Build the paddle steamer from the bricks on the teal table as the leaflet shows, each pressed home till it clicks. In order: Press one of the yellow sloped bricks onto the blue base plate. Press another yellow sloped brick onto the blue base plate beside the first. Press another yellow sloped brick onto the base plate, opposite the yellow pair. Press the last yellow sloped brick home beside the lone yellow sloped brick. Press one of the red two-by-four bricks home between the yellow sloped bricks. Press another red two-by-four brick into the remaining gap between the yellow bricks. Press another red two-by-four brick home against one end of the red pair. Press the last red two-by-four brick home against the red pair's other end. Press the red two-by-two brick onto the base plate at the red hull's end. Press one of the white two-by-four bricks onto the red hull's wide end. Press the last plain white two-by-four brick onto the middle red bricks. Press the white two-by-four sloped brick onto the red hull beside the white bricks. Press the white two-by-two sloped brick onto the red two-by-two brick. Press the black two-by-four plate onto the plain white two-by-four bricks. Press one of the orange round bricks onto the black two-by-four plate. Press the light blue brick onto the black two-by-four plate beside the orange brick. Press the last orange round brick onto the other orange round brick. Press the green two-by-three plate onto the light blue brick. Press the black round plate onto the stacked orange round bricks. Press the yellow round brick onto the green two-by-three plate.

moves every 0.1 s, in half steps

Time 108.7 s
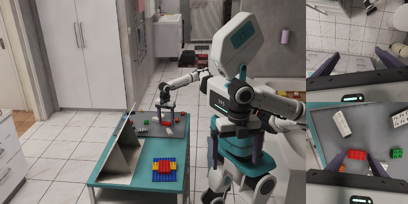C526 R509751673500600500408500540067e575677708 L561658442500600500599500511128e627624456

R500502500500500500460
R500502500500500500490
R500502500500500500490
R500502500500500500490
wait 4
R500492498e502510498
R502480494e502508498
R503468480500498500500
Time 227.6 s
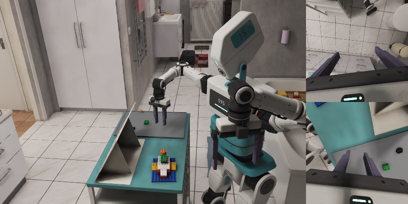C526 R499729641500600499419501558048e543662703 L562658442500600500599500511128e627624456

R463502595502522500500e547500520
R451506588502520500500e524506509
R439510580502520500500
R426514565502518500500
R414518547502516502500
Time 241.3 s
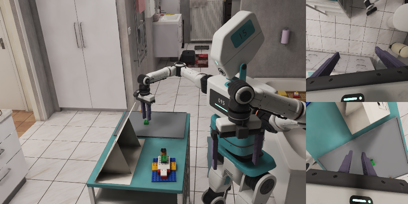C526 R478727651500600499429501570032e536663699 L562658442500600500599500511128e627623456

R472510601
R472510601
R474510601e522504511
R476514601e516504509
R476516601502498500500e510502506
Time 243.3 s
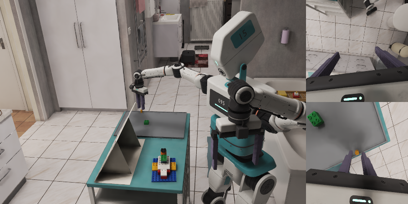C526 R465745724500600500428500570032e535665699 L562658442500600500599500511128e627623456

R500530500
R500530500500500500468
R498520500
R500510500
hold
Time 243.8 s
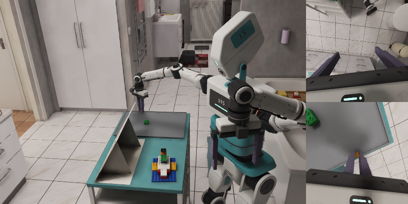C526 R465751724500600500428500570015e533666698 L562658442500600500599500511128e627623456

hold
hold
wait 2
R500490498
R502480492
R509470480
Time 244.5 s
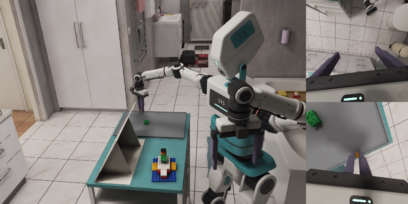C526 R465749723500600500428500570015e535665699 L561658442500600500599500511128e627623456

R517462467
R528462449
R534464433e551492524
R541470421e551496522
R545474412e547498516
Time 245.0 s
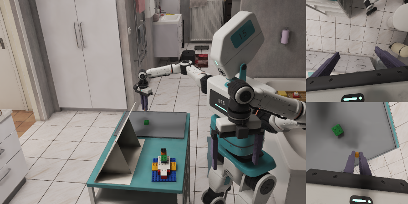C526 R473739708499600501428499570015e548662705 L561658442500600500599500511128e627623456

R547478406
R547482406498502498500
R547482406
R547482406
R546482404e506504502
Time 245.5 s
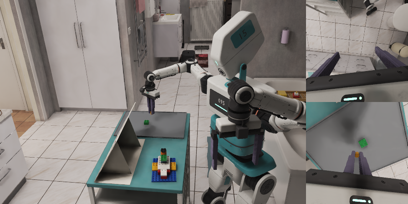C526 R486733680499600501429499570015e556661707 L562658442500600500599500511128e627623456

R542484401e496508500
R538484401498502498500
R536484399
R532486399
R530486399
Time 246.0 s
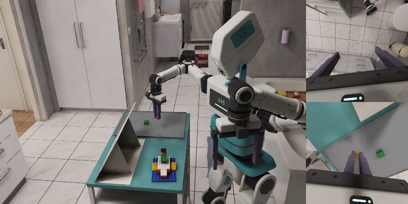C526 R496728653500600501430499571015e551662706 L562658442500600500599500511128e627623456

R526486399
R524486397498502498500
R520488397
R516488397
R512488394
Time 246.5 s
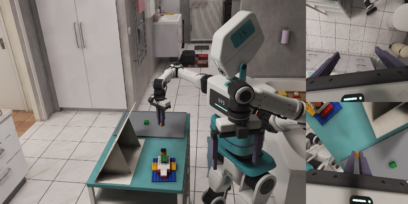C526 R501725624500600500430500572015e530663696 L561658442500600500599500511128e627623456

R508488394498502500500e409502427
R504490396e415498419
R502490396e421496411
R500490394
R498492394500502502500
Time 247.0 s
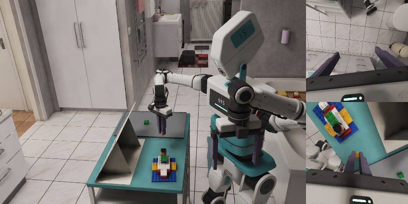C526 R502722598501600500431500572015e506663672 L561658442500600500599500511128e627623456

R496492394
R496494396
R496498396
R496504398
R495512408e489498418
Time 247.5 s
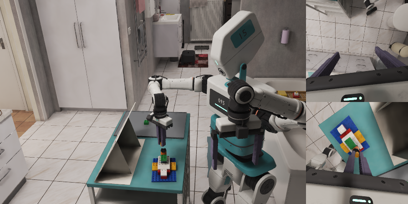C526 R501721567500600501432499573015e495663643 L561658442500600500599500511128e627623456

R495522424
R496528448
R497532468
R499528484498502500500
R500520494
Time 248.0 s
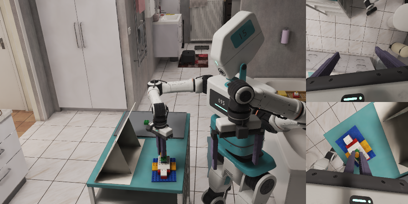C526 R500728556500600501432500573015e495666631 L561658442500600500599500511128e627623456

R500512498498500500500
R498508498
hold
hold
hold
R502504502
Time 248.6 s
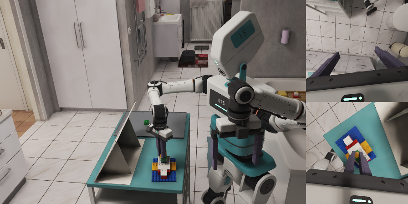C526 R500730556500600500432500573015e495667631 L561658442500600500599500511128e627623456

R500508502
R500510500
R500508500
R500508500
R500510500
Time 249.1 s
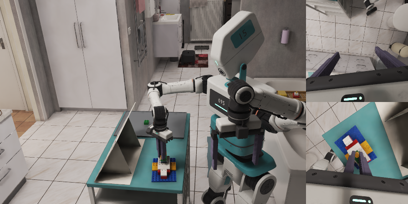C526 R500733556500600500432500573015e495668631 L562658442500600500599500511128e627623456

R500512500
R500512500
hold
hold
R500504500
R500500500500500500511
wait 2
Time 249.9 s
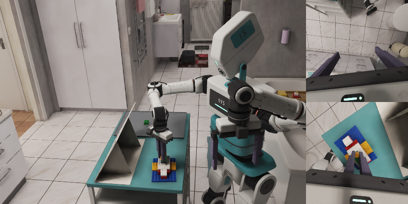C526 R500733556500600500432500573015e495668631 L561658442500600500599500511128e627623456

hold
hold
hold
R500498500
R502490502
R506480506
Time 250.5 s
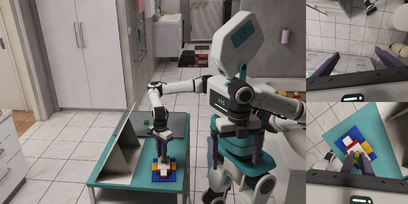C526 R500733556500600500432500573026e495668631 L561658442500600500599500511128e627623456

R515470517500498500500
R525464527500496500540
R537464539500494500540
R546466548502492500540
R552470554502492498540
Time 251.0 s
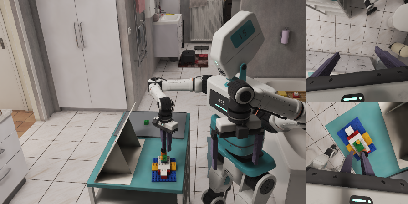C526 R507725563499600499430500571026e495664638 L561658442500600500599500511128e627623456

R552472554500490498540
R552474556500490500528
R552478554502492500500
R546484548502492498500
R537490537
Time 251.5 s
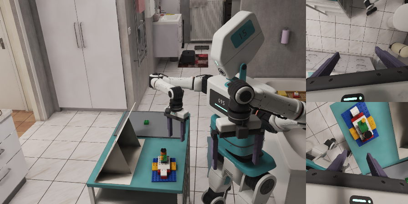C526 R521717577499600499424500565070e497661649 L562658442500600500599500511128e627623456

R523498525502498498500
R513504515502498498500
hold
R502502502
hold
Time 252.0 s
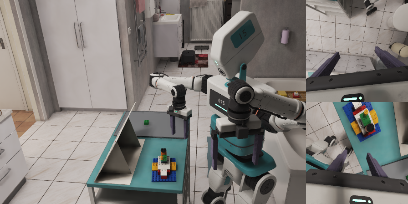C526 R525717582500600500423500563070e497661651 L561658442500600500599500511128e627623456

hold
hold
hold
hold
hold
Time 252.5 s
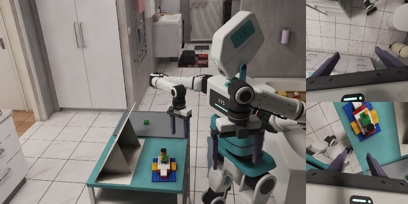C526 R526717582500600500423500563070e497661651 L561658442500600500599500511128e627623456

hold
hold
hold
hold
hold
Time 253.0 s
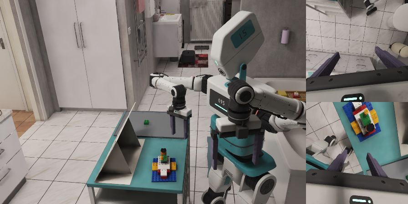C526 R526717582500600500423500563070e497661651 L561658442500600500599500511128e627623456

done
